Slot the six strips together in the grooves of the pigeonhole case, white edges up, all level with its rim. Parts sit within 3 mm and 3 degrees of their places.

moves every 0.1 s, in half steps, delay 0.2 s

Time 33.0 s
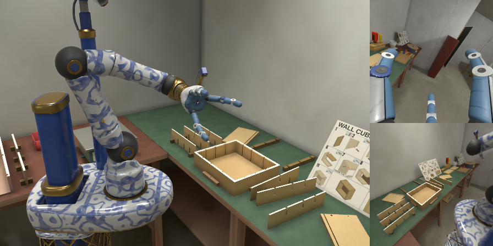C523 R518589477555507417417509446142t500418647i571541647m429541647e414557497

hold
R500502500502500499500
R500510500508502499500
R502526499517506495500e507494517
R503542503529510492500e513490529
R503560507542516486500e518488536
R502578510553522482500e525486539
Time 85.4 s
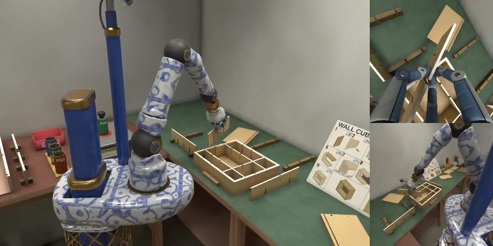C523 R540669629529583547585500447001t500490645i506505643m495505643e490560551

R512500447497540499500
R512500451497538499500
R511502454499536498500
R508514464499528498500
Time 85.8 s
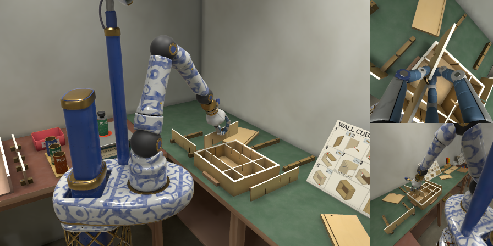C523 R543669618541584537566501425001t500490645i506505643m495505643e478558555

R507526475497518499500
R505532487
R501528497500504500500
R500516500
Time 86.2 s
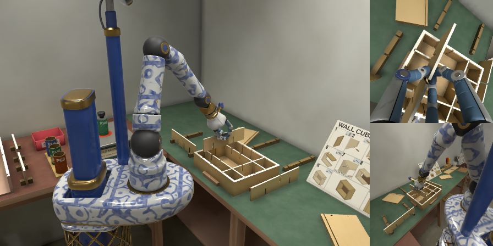C523 R545672611547584529552500415001t500490645i506505643m495505643e471559560

R500506500
hold
hold
R497506499500498500500
R497512499
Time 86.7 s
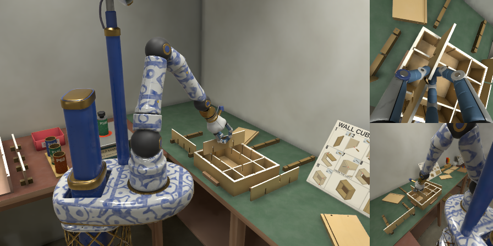C523 R545675611547584528551500414001t500490645i506505643m495505643e472561562

R497514499501498502500
R497514499
R499514498
R499514498
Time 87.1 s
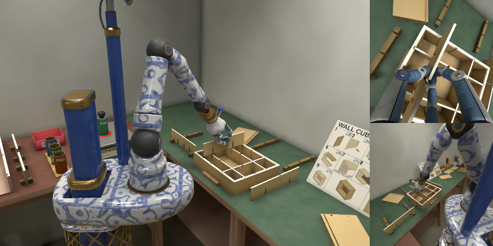C523 R544678611546584529552501415001t500490645i506505643m495505643e474561563

R500512500
R500510500
R498510501
R497508499
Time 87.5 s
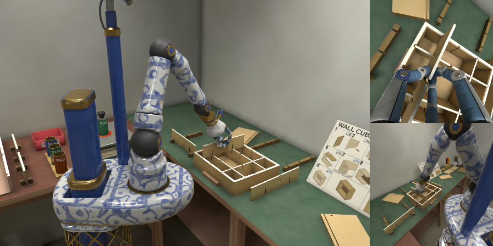C523 R544681611546584529552501415001t500490645i506505643m495505643e476562564

R499504498
hold
hold
Rt500517490i484489487m516488487
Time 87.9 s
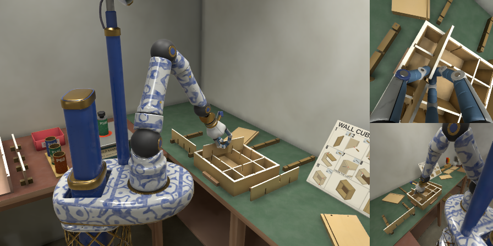C523 R544682611546584529552501415001t500490645i506505643m495505643e477563565

Rt500506497i494496496m506496496
R497496499497500503500t500499500i501500500m499500500
R496488500494500511500
R492476501491500519500m499500500
R493468503489500524500t500499499i500500499m500500499
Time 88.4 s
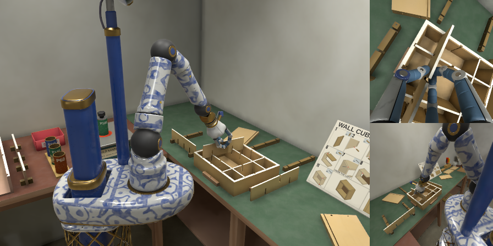C523 R544682611544585528552501415005t500488646i507506644m494506644e477563565

R491464504486500528500t500495500i504502500m496502500
R489464505483500531500t500487500i513506501m487505501
R487462506482500534500t500484501i519509503m478509502
R485466506484498533500t500482501i520510503m475511502
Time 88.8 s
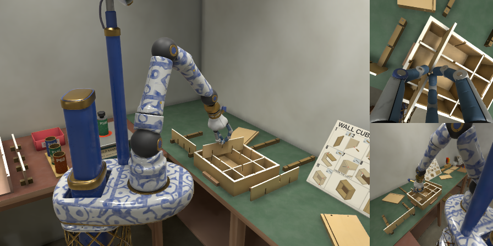C523 R542676611528594520552502415011t500484646i510508644m491508644e478561561

R479478507484498529500t500483500i518509501m481510501
R473492507487500525500t500482500i517509501m485508501
R473504507491500519500t500482500i517509500m486508501
R480512504492500512500
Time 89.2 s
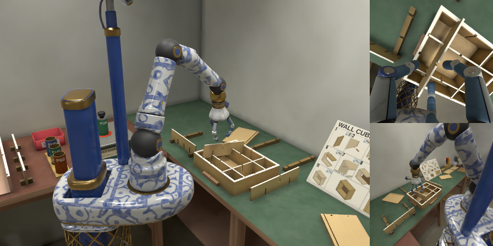C523 R537670612506599508552503415061t500462647i532519646m466520646e482562561

R487518501496500506500
R496520502
R499524498t500499500
R500526500
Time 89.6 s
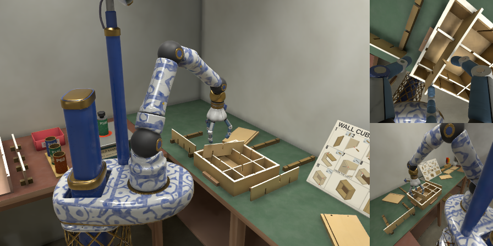C523 R533673613499600504552504414090t500447647i546526647m454526647e483565565

R500532500
R500536500m500501500
R500538500
R500534500
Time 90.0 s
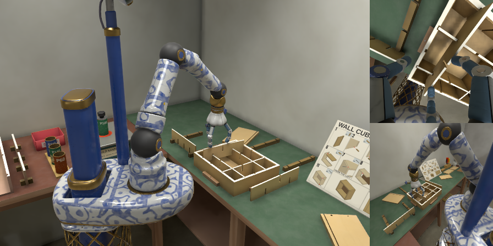C523 R533679613498600503552504414092t500446647i546527646m453527647e485567567

R500532500
R500528500
R499522498
R500518500
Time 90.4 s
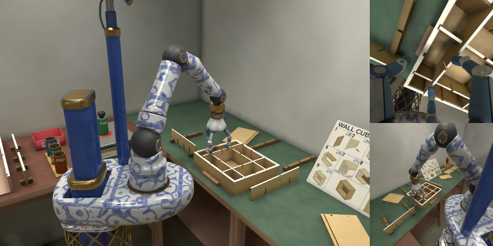C523 R533686613499600504552504414092t500446647i547527646m453527647e487569570

R500512500
R500514500
Rm500500501
hold
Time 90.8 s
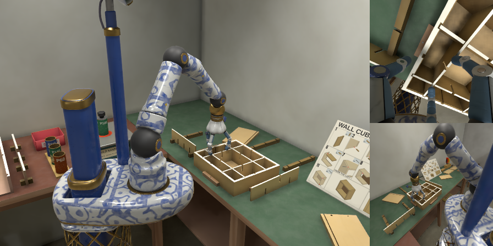C523 R533688613499600503552503414092t500446647i547527646m453527646e488571571

hold
R500494500i499501501
R501472497t500502500i496499501m503498501
R512440488506500498500t500508500i492496500m508495500
R524424475506500493500t500512500i490494500m510494500
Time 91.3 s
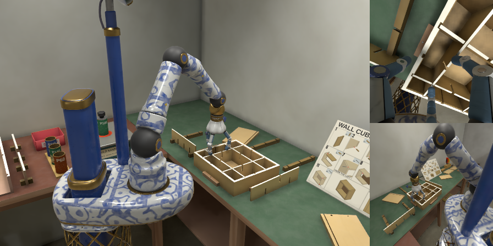C523 R533688612499600502552503414092t500446647i547527646m454527646e488571571

R547440452509500485500t500512500i490494500m510494500
R566468430510498478500t500512500i490494500m510494500
R574488418513498475500t500512500i490494500m510494500
R578498417513500475500t500512500i489494500m511494500
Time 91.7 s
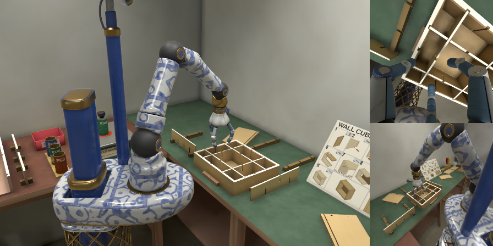C523 R538675607504600507552504415070t500458647i537522647m463522647e485564562

R578504419513500475500t500512500i489494500m511494500
R578506417512500473500t500504499i496497499m504498499
R578504417512498473500t500512496i486492494m514492494
R575504420513498475500t500502500i497498500m503498500
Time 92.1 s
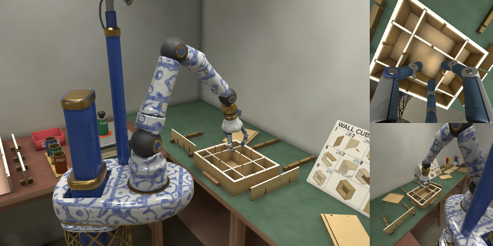C523 R555674590522596517553503415041t500473647i525515647m475515647e488560551

R569504427514500477500t500506498i492495497m508495497
R561504435511500480500t500497502i504502503m496502503
R558502438509498481500t500504499i496497499m504497499
R557504439509498481500t500497501i504502502m496502502
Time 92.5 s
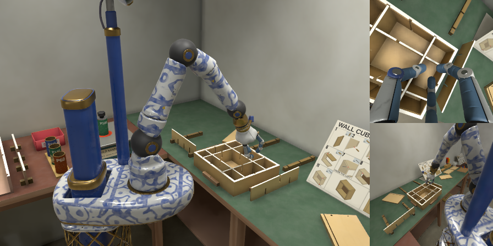C523 R571675574538589526554501416024t500479645i517510645m483510645e496559537

R558502436511500480500t500498501
R555508441512500482500
R550522448511498485500
R536532463508498488500
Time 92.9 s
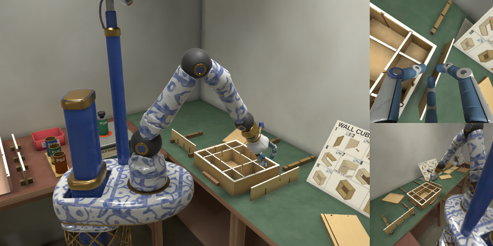C523 R583676561550581532555499416027t500479646i518510646m482510646e506564514

R520532481505500491500
R505524496
R500514500
hold
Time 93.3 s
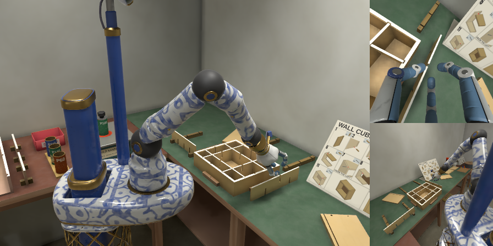C523 R592681554556574537556499417030t500478647i520511646m480511646e514575494

hold
hold
R498518501
R497538499
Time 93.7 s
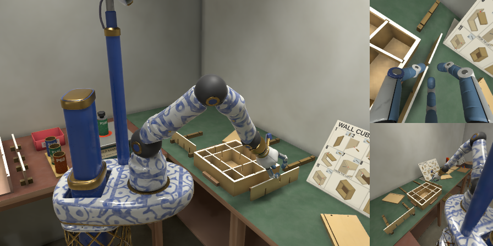C523 R592683554556574537555499417030t500478647i520511646m480511646e515577493

R499550498
R499550498t500503500i498499500m502499500
R500544500t500508500i493496500m507496500
R500532500t500502499i498499499m502499499
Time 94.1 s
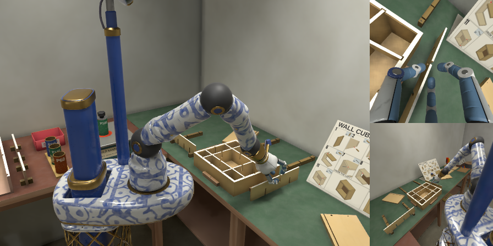C523 R591691553556574537555499417029t500478647i520511646m480511646e519583490

R500518500t500510496i488493494m512493494
Rt500504500i497499500m503499500
Rt500502501m501500502
Rt500495502i501500503m494503503
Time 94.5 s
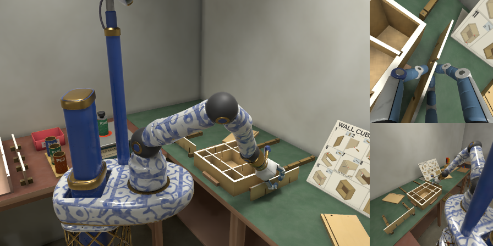C523 R591697553556574537555499417012t500486644i512507644m488507644e523589488

Ri498498501
Ri497498500
Ri496497500
Ri496498500
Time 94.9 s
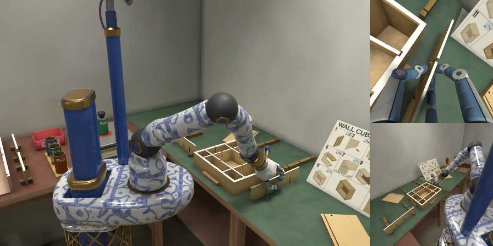C523 R591697553556574537555499417017t500482647i512507647m484509647e524589488

Ri496498500
Ri495498500
Rt500502499i497499499m503499499
Rt500512495i487492491m515492493
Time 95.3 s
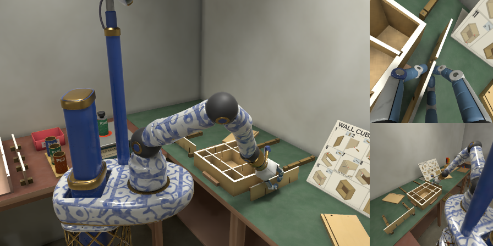C523 R591697553556574537555499417015t500482647i507504647m483509647e524589488

Rt500502500i498499500m502499500
Rt500498501i503501502m501499502
Rm500500502
Rm503498501
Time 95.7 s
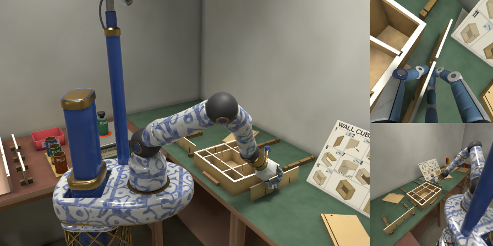C523 R591697553556574537555499417007t500484646i503503646m488507645e524589488

Rm504497500
Rm505497500
Rm505497500
Rm505497500
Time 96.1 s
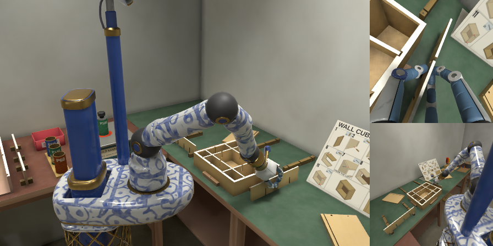C523 R591697553556574537555499417007t500483647i506504647m491505647e524589488

Rt500510496i487492492m512493492
Rt500520490i476486482m523487482
Rt500525486i470483474m528484474
Rt500523486
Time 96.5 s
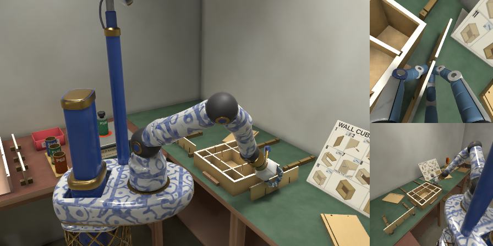C523 R591697553556574537555499417002t500485646i506502646m494502647e524589488

hold
Ri471484475
Rt500522487
hold
R500496500
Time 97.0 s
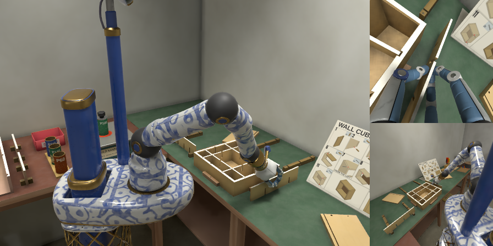C523 R591697553556574537555499417000t500486646i505502646m495502646e524589488

R500480500
R500460500
R498436501
R498414501501498502500
R492402506501490502500
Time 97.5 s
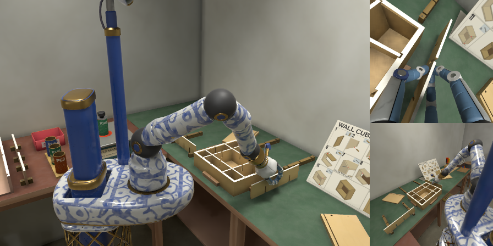C523 R591693553556574537555499417000t500486646i505502646m495502646e521586489

R484404513500482500500
R477430523500474500500
R472464527500466500500
R471488530502462499500
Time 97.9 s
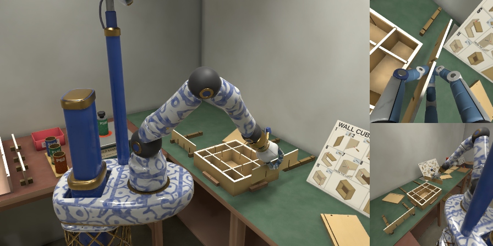C523 R590674555554574540561500420000t500486646i505502646m495502646e509570496

R470496530503460501500
R470500530503460501500
R470500530500462500500
R470500530500462500500
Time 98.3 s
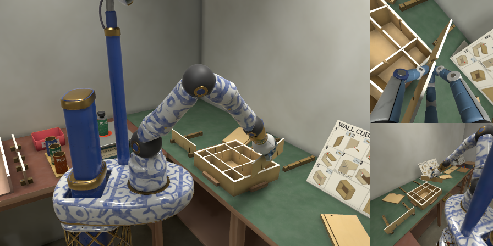C523 R583669561541574553579500439000t500486646i505502646m495502646e506570492

R468500533501462502500
R470500530501462502500
R470500530501462502500
R470500532503462501500
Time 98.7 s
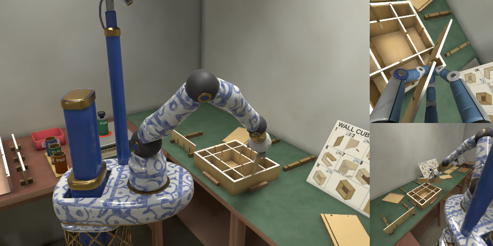C523 R576669568525574562593500463000t500486646i505502646m495502646e509573490

R468500533503462501500
R468500533500462500500
R470498532500462500500
R468498533501462502500
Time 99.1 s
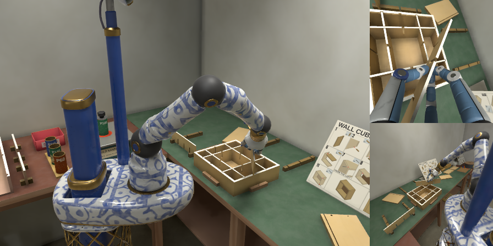C523 R569669575506574567600501490000t500486646i505502646m495502646e514577490

R470500532501462502500
R468500533500462500500
R470500532500462500500
R470500532499464503500
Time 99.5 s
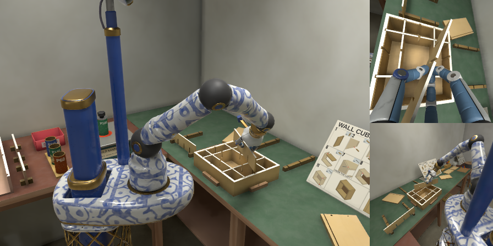C523 R562669582486574566598502518000t500486646i505502646m495502646e519581493

R473504529499466503500
R479514522500474500500
R485524515500484500500
R492528508500492500500
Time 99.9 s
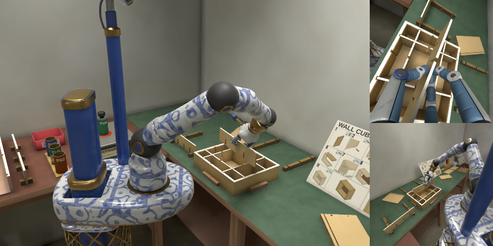C523 R555670589469574560590503544000t500486646i505502646m495502646e526585499

R499524503
R500516500
hold
hold
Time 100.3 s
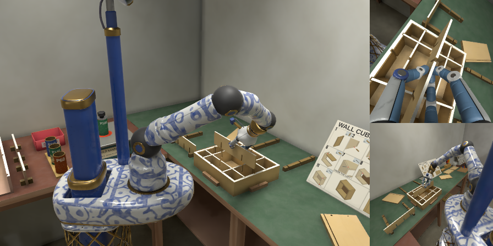C523 R553675591464574557586502551000t500486646i505502646m495502646e529589501

hold
R501506497502500499500
R502514499
R502516499501500497500
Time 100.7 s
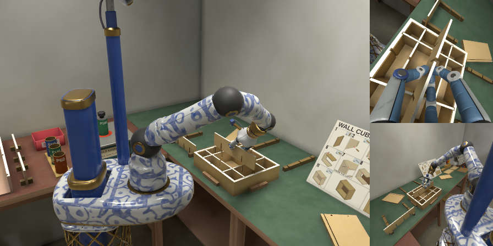C523 R553676591464574557586502551000t500486646i505502646m495502646e529589502

R500514500
R499514498
R500514500
R500512500
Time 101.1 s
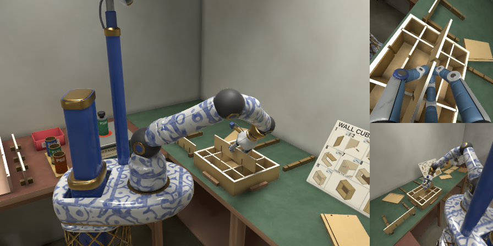C523 R553680591465574558586501551000t500486646i505502646m495502646e530591501

R498512501
R500510500
R500508500
hold
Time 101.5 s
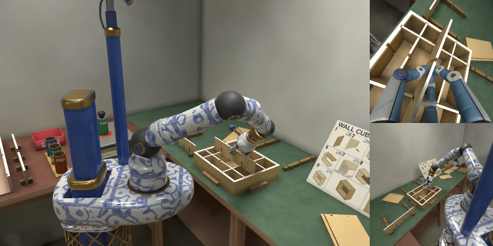C523 R553682591465574558586501551000t500486646i505502646m495502646e531593501

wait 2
R500500500t500512494i484491489m515492489
Rt500501500i499500500m501500500
R497496499495500498500t500499500i501500500m499500500
R496490500489500494500i500499500m501499500
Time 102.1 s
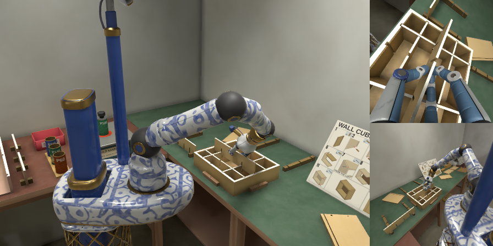C523 R553683591465574558586501551001t500486646i505502646m494503646e532593501

R494482501480500489500t500500499i500499499m501499499
R491478499473500488500t500500499i500500499m500500499
R489472500470498485500t500493500i508504499m492504499
R489470500467498484500t500486500i517509499m483509498
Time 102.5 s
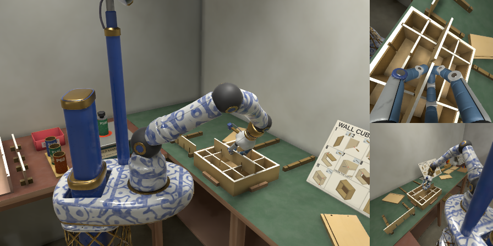C523 R552681590469581550586501551006t500484646i507504647m492504647e529588505

R489470500464498483500t500482500i524513498m477512497
R489472500464498483500t500482501i520512500m474514497
R489474500466498482500t500482501i516510501m482510500
R487476499466498482500t500482501i514508501m487508502
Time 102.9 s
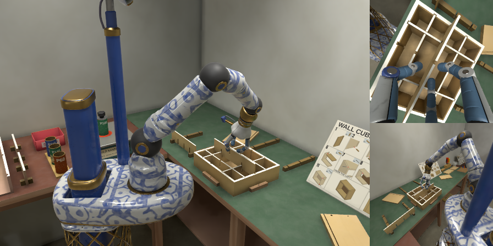C523 R551675590480594528586503551044t500468646i525514646m475514645e520574518

R479488496469498483500t500482500i514508501m489506502
R476500495471498484500t500489499i511506500m492505501
R481510495480498489500t500496500
R488516497489500494500t500501500
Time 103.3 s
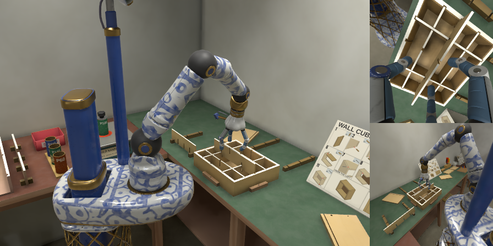C523 R548672589492599506586504551086t500445647i542524647m456525646e511567530

R495520498495500498500t500503500
R497522499
R498526501
R499532498
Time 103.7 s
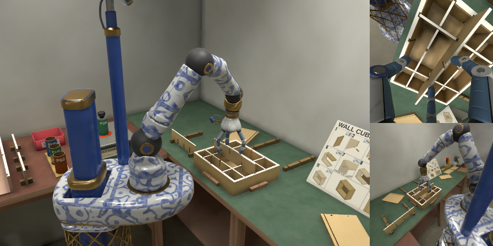C523 R545676588496600498586505551092t500445647i546527647m453527646e509566535

R499534498
R500536500e519518505
R500534500e519516505
R500530500e516514506
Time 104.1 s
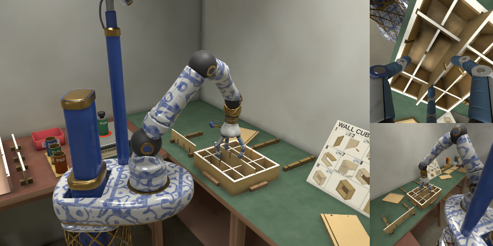C523 R545682588496600498586505552092t500446647i547527647m453527646e512568537

R500522500e511510506
R500518500e509508505
R500512500e506506504
R500514500e506508504
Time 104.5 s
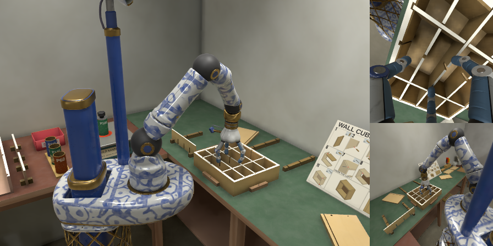C523 R545688588496600498586504552092t500446647i547526646m453527646e515571538

Ri500501501e507508501
Rm501500501
Rm501501502
hold
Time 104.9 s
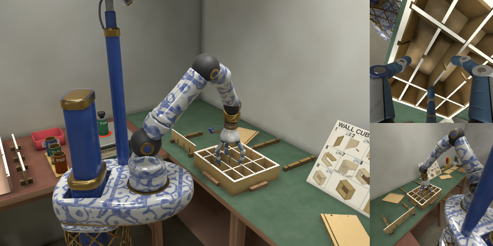C523 R545688588497600499586503552092t500446647i547526646m453526646e515571538

R499510498i500502501
R499496498
R498474501t500502500i497499501m503499501
R494444511502500504500t500508500i492495500m508495500
R482426523506500504500t500512500i490494500m509494499
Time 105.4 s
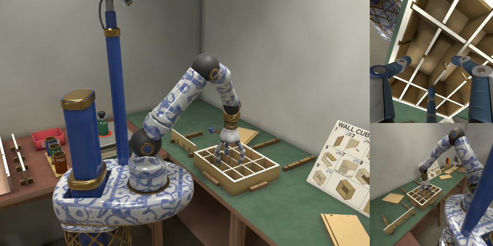C523 R545688588497600498586503552092t500446647i547528647m453528647e514571538

R461438547511500506500t500512500i490494499m510494499
R445462569515502511500t500512500i490494500m510494500
R435484582518502512500t500512500i490494500m510494500
R434496585522500510500t500512500i490494500m510494500
